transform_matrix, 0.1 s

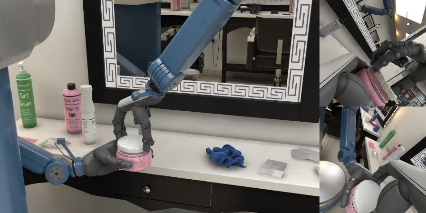R 166 -381 171, 0 1 -100, 50 87 1, 99, tips 21 8 177, 34 127 178, 9 128 178, -14 61 79, -31 60 72. L 165 -392 117, -24 -96 14, -97 24 -6, 110, tips 21 -3 179, 30 -143 179, 5 -126 179, -17 -132 172, -39 -129 154. Camera -983 -801 746, 90 26 -35, 27 -96 -1
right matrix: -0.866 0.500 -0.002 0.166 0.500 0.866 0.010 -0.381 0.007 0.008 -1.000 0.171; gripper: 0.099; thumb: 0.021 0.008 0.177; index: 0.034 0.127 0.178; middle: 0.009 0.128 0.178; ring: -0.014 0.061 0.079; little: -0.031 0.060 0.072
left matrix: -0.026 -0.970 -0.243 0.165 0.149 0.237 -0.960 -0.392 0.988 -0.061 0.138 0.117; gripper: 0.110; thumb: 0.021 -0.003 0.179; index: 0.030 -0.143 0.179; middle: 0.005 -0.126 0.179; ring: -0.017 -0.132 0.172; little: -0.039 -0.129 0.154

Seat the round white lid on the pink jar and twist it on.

right matrix: -0.865 0.502 -0.004 0.170 0.502 0.865 0.007 -0.382 0.007 0.004 -1.000 0.169; gripper: 0.084; thumb: 0.022 0.038 0.175; index: 0.033 0.111 0.178; middle: 0.009 0.114 0.177; ring: -0.014 0.062 0.079
left matrix: -0.026 -0.970 -0.242 0.166 0.150 0.236 -0.960 -0.390 0.988 -0.061 0.140 0.117; gripper: 0.095; thumb: 0.022 -0.021 0.180; index: 0.028 -0.133 0.181; middle: 0.006 -0.117 0.178; little: -0.040 -0.134 0.152
